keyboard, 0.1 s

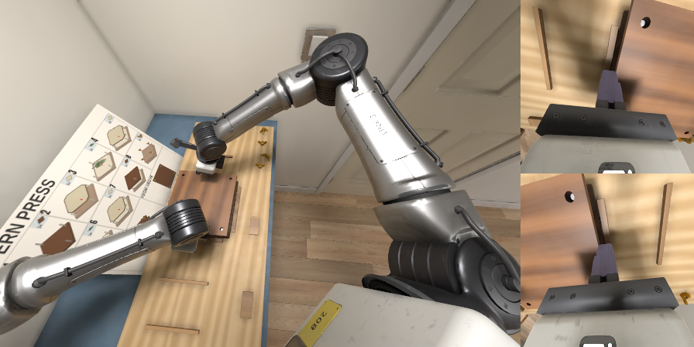R -182 521 296, -29 96 3, 9 -1 100, 0. L -200 521 81, -29 96 0, 8 3 100, 0. Base. Camera 606, 0 88 48, 100 0 0

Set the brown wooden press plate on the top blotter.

-
